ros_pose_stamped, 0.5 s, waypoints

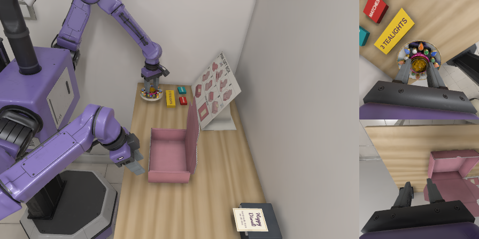R 446 -275 221, 44 9 -89, -20 98 0, 40. L 439 305 81, 0 0 -100, -75 -67 0, 42. Base. Camera 512 -731 840, 6 73 -68, 100 0 10
right_pose: {position: {x: 0.4457, y: -0.2754, z: 0.2213}, orientation: {x: -0.096, y: 0.968, z: 0.023, w: 0.231}}
right_gripper: {position: 0.0400}
left_pose: {position: {x: 0.4391, y: 0.3048, z: 0.0808}, orientation: {x: 0.913, y: -0.409, z: 0.000, w: 0.000}}
left_gripper: {position: 0.0425}
base: {forward: 0.0000, left: 0.0000, turn_left: 0.000}

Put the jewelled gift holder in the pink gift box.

right_pose: {position: {x: 0.4456, y: -0.2754, z: 0.2213}, orientation: {x: -0.096, y: 0.968, z: 0.023, w: 0.231}}
left_pose: {position: {x: 0.4469, y: 0.2025, z: 0.1058}, orientation: {x: 0.779, y: -0.625, z: 0.013, w: -0.046}}
left_gripper: {position: 0.0385}
base: {forward: -0.0001, left: 0.0000, turn_left: 0.000}
